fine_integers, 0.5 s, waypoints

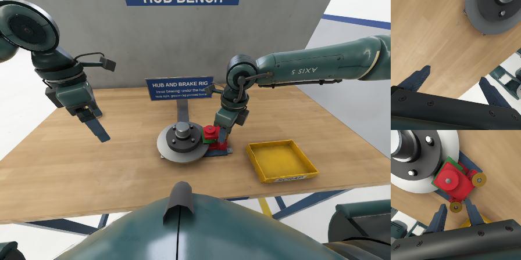R 393 -132 85, 1 0 -100, 77 -63 1, 41. L 391 229 169, 0 0 -100, -87 -50 0, 110. Base. Head -5 46. Camera 109 -7 412, 69 -6 -72, -9 -100 0
39310,-13248,8501,28365,13428,205,4148,39140,22938,16869,-27203,15711,66,11000,0,0,0,-886,8030

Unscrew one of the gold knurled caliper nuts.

39290,-13231,8500,31261,-3501,214,4148,39144,22910,16849,-27202,15714,73,11000,-3,2,0,-892,8027
